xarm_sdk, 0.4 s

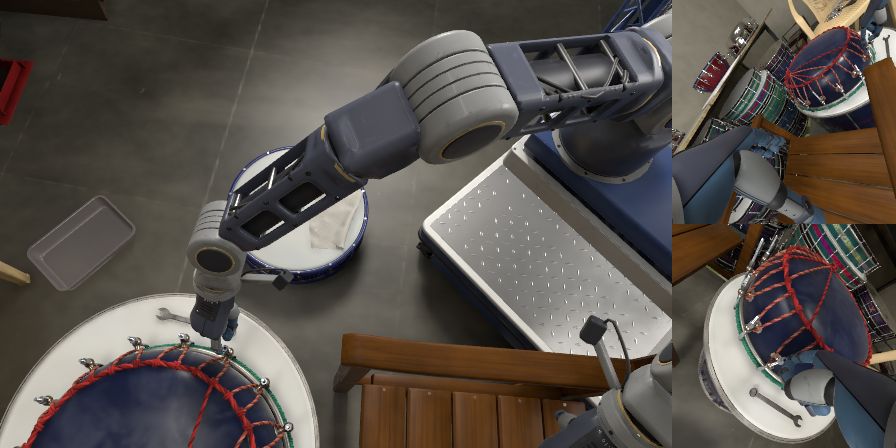R 814 -320 520, -23 -10 -97, 90 36 -25, 0, tips 27 65 79, 22 93 102, 5 34 54, -8 31 50. L 633 79 688, 0 0 -100, -100 0 0, 81, tips 13 10 103, 18 -89 104, 3 -89 105, -11 -90 102. Camera 823 -109 1306, -29 -26 -92, -76 65 5
right.set_servo_cartesian([813.8, -319.9, 520.2, -165.6, 0.3, 112.2])
right.set_gripper_position(0)
right.move_thumb(27.3, 65.5, 79.3)
right.move_index(22.0, 93.0, 101.9)
right.move_middle(4.6, 33.6, 53.9)
right.move_ring(-8.4, 31.4, 49.7)
left.set_servo_cartesian([632.9, 78.9, 687.6, 179.9, 0.0, -90.0])
left.set_gripper_position(850)
left.move_thumb(12.6, 10.3, 103.3)
left.move_index(17.8, -89.0, 104.3)
left.move_middle(3.4, -89.5, 105.3)
left.move_ring(-10.6, -90.1, 102.1)

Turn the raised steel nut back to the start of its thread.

right.set_servo_cartesian([805.6, -309.0, 519.9, -165.7, 0.2, 112.3])
right.move_thumb(28.0, 66.2, 79.4)
right.move_index(24.7, 94.2, 101.0)
right.move_middle(4.6, 33.6, 53.8)
right.move_ring(-8.4, 31.4, 50.0)
left.set_servo_cartesian([632.9, 79.0, 687.7, 179.9, 0.0, -90.0])
